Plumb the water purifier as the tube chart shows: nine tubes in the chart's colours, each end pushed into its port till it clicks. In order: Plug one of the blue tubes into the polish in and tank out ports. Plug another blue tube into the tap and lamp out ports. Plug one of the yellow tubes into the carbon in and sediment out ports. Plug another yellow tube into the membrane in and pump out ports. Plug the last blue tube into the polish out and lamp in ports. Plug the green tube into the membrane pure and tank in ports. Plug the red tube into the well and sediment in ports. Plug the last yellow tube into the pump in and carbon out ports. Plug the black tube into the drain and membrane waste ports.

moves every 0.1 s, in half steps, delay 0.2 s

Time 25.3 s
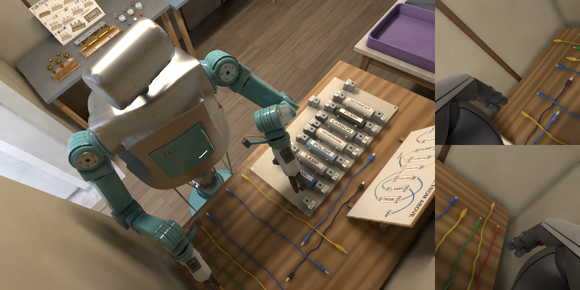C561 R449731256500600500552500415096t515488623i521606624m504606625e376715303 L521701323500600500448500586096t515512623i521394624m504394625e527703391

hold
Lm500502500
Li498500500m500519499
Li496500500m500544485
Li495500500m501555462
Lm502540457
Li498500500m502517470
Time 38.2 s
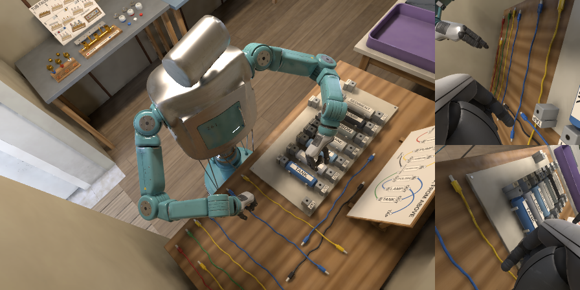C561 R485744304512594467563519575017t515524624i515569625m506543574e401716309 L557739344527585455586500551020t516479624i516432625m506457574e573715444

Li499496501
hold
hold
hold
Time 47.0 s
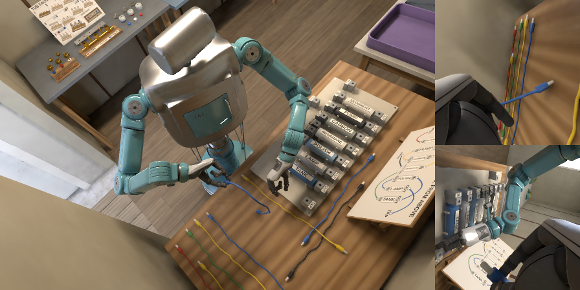C561 R471704322571553453555500584003t515534624i516559625m506545562e369717333 L517759327517579441586517548017t515476624i515431626m506457574e549734433

R509516495 L493524492497498503500
R505508496
R502504499
L501500502
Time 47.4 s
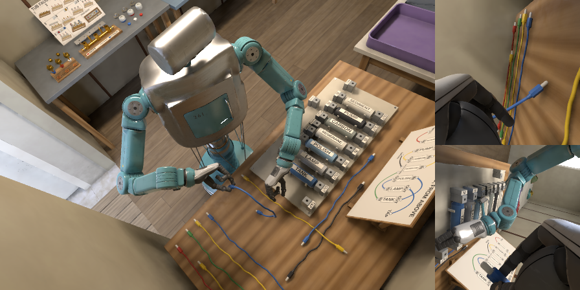C561 R473710320571553453555500584003t515534624i516559625m506545562e371720335 L515766324517577439585521549017t515476624i515431626m506457574e545737433

hold
hold
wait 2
L497500499
L485500494505500503500
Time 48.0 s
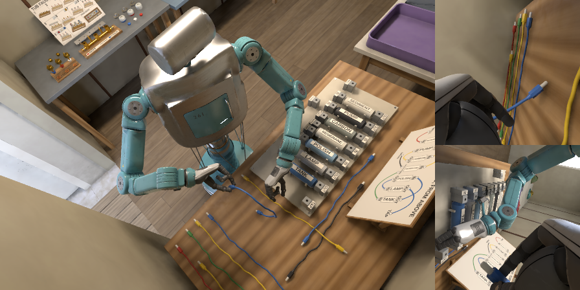C561 R473710320571553453555500583003t515534624i516559625m506545562e371720335 L515766324517577439585521549017t515476624i515431626m506457574e544737433

L471498489511498509500
L454496482519496513500
L440496478525494517500
L437502475528492520500
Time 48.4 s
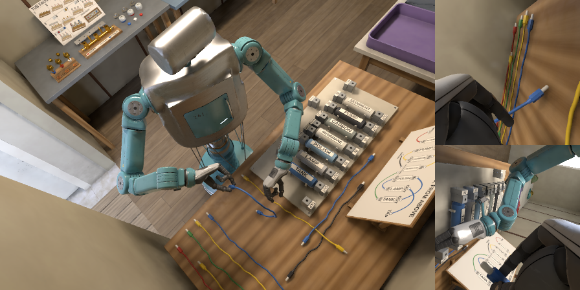C561 R473710320571553453555500583003t515534624i516559625m506545562e371720335 L513766323516579441584521550017t515476624i515431626m506457574e543738430

L441510473527494518500
L457528472522496514500
L474546473516496511500
R500500500 L488552477
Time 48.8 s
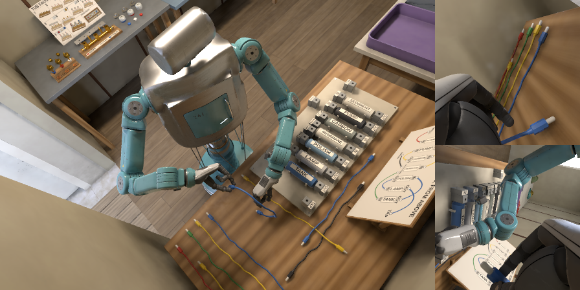C561 R473710320571553453555500583003t515534624i516559625m506545562e371720335 L500767319507590457579522558017t515476624i515431626m506457574e535739418

L494546481
L498534488500500500500
L499522492
L501512496
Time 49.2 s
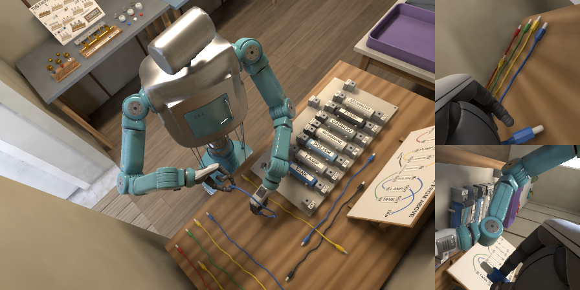C561 R473710320571553453555500583003t515534624i516559625m506545562e371720335 L495777314502594466576521561017t515476624i515431626m506457574e529739412

hold
hold
L499500498t500498501i500503500
L499500496502502499500t500496501i500506500
Lt500495500
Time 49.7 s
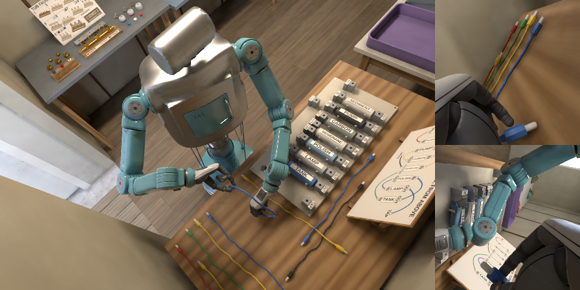C561 R473710320571553453555500583003t515534624i516559625m506545562e371720335 L495780312501594467576521561017t515476624i515431626m506457574e528739411

Lt500494500i500506500
Lt500495500i500506500
Lt500495500i501506500
Lt500495500i501506500
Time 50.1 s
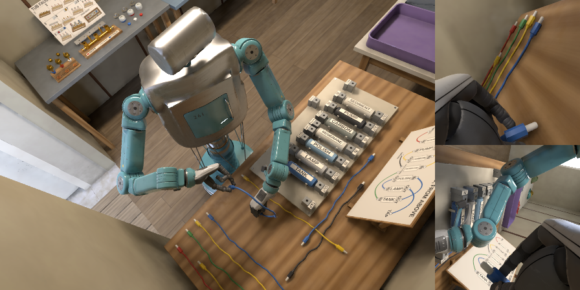C561 R473710320571553453555500583003t515534624i516559625m506545562e371720335 L495780312501595467577520561009t515471625i515437626m506457574e528738410

Lt500496498i501505498
Lt501490497i502511496m500500498
Lt502483494i503516493m500500497
Lt502482494i503516494m500500497
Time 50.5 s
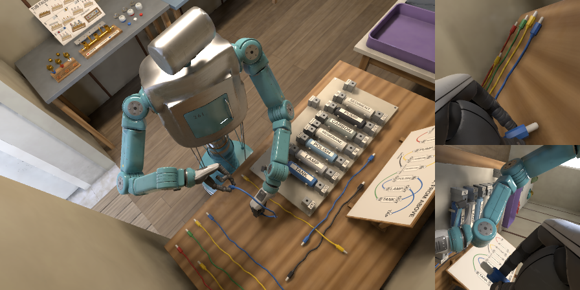C561 R473710320571553453555500583003t515534624i516559625m506545562e371720335 L495780312501594467577520561004t515468625i516441626m506457574e528738410

L500498500t502482494i502516494m500500497
R501508496500504500500 L503492501500502500500m500500497
R502518493502508499500 L508482504499506498500m500500497
R504534488502516499500 L515466512499510496500m500500497
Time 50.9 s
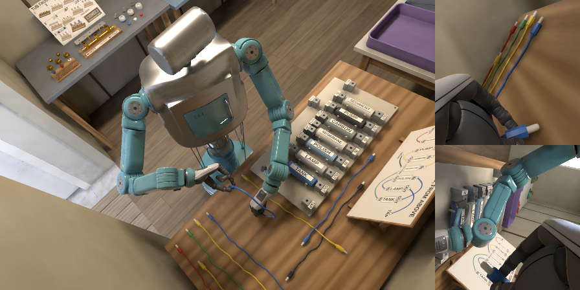C561 R473710320571553453555500583003t515534624i516559625m506545562e371720335 L495780312501595467577520561003t515467624i517442625m506456571e528738410

R506548481502524499500 L523452520496516495500
R509562476502530499500 L533440529496522493500m500500497e539486515
R510570473502534499500 L539432535496524493500
R513572475502536499500e512548542 L540428539496526493500m500500497
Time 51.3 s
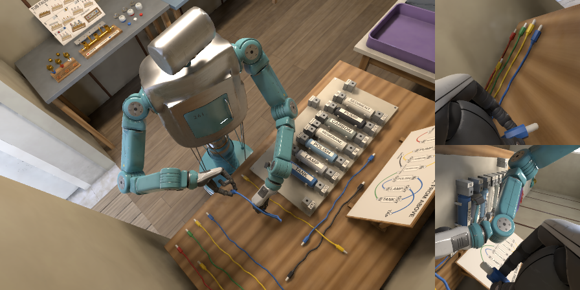C561 R474717317565554446564499577003t515534624i516559625m506545562e370724338 L497773314501594466582519554003t515467624i516442625m506456567e533737411

R513572475502536499500t503516494e522552546 L541426541495526491500
R515574474502536499500e528550547 L534426539495526491500
R516576473502536499500e536550551 L524422534495526491500m500499499
R521574474500536500500 L511418528495526491500
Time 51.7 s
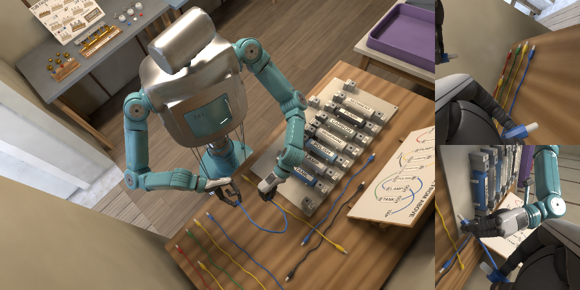C561 R476732311550555433581497558003t515534624i516559625m506545562e372733346 L506758323500592462591515538003t515467624i516442625m506456564e543732415

R525572475502536499500 L502414525496526493500
R533568478502538499500 L496410520496526493500
R540566480502538499500e575532555 L491410518495526491500
R547564484502536499500e576518538 L489410516495526491500
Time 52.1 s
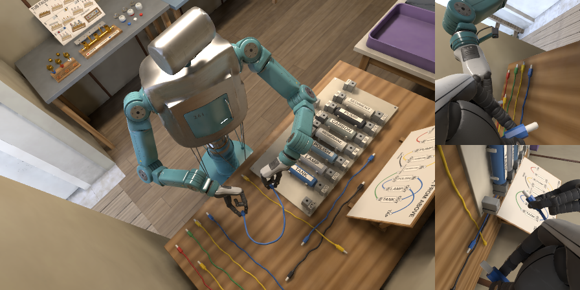C561 R479746305533555424593496538003t516534624i516559625m506545562e381743357 L509743328499591458597511521003t515467624i516442625m506455563e550724414

R554562486503534501500e576506525 L487412517495526491500
R557560487502528499500e573496511 L487420513497524492500
R556558490500522500500e567492511 L489432510498520494500
R546554493500514500500 L490452508497514497500
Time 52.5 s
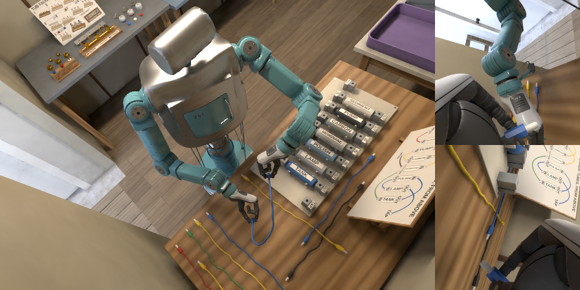C561 R488762301509557419600496508003t517534624i516559625m506545562e397748366 L507721333496589454600504500003t515467624i516442625m506455563e553715408

R535550499e540492508 L494470506497508497500
R523542501500502500500e521492493 L497486503499504498500
R515534501e508492485
R509524501e502494487
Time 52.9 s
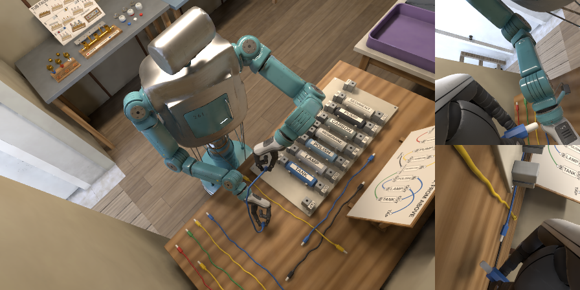C561 R497773299500558418600496497003t517534624i516559625m506545562e409746368 L505711335494588453599500489003t515467624i516442625m506455563e553708402

R504514501t500516494e499496492
hold
hold
hold
